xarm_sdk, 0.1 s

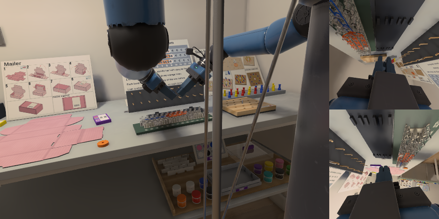R 500 135 103, -4 72 -69, -92 -30 -26, 1. L 490 174 98, 38 -63 -68, 93 27 26, 12. Base. Camera -223 172 250, 96 5 -28, 2 -100 -8
right.set_servo_cartesian([499.6, 135.0, 103.4, -159.3, 42.7, -57.7])
right.set_gripper_position(11)
left.set_servo_cartesian([490.0, 174.4, 97.6, 159.2, 43.2, 91.9])
left.set_gripper_position(109)
base.move(0.0, 0.0, 0.0)

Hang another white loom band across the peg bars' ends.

right.set_servo_cartesian([496.2, 135.9, 102.4, -163.1, 41.7, -62.3])
right.set_gripper_position(45)
left.set_servo_cartesian([484.7, 181.9, 106.2, 159.1, 43.2, 91.8])
